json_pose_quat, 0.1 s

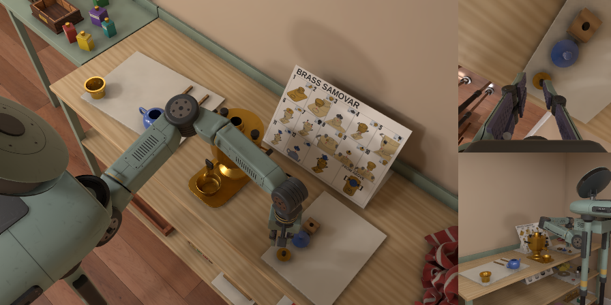R 582 -348 92, 0 0 -100, 52 -85 0, 27. Base. Camera 69 -634 1311, 42 40 -81, 68 -73 -1
{"arm": {"position": [0.582, -0.348, 0.092], "rotation": [0.002, -0.962, -0.272, -0.001], "gripper": 0.027}, "base": [0.000, 0.000, 0.000]}

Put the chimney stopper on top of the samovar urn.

{"arm": {"position": [0.576, -0.370, 0.074], "rotation": [-0.004, -0.960, -0.281, 0.001]}}
